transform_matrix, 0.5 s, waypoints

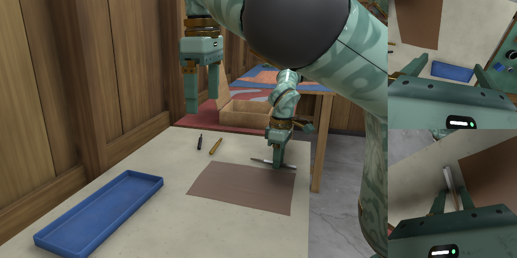R 377 -142 14, 0 0 -100, 14 99 0, 34. L 501 191 287, 0 0 -100, 0 100 0, 110. Base. Camera 303 711 423, 37 -87 -34, -92 -38 -2
right matrix: -0.991 0.136 0.002 0.377 0.136 0.991 -0.004 -0.142 -0.003 -0.003 -1.000 0.014; gripper: 0.034
left matrix: -1.000 -0.001 0.000 0.501 -0.001 1.000 0.000 0.191 0.000 0.000 -1.000 0.287; gripper: 0.110
base: 0.000 0.000 0.000

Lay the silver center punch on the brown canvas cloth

right matrix: -0.991 0.135 0.002 0.377 0.135 0.991 -0.003 -0.141 -0.003 -0.003 -1.000 0.032; gripper: 0.000
